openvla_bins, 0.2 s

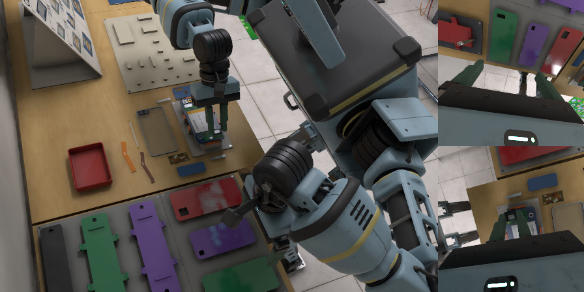R -4 -47 1066, 5 87 48, -93 22 -29, 23. L 76 161 794, -9 61 79, -36 -76 55, 110. Base. Camera 867, 9 -61 -79

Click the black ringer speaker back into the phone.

127 128 129 128 128 128 44 128 128 128 128 128 128 255 128 128 128
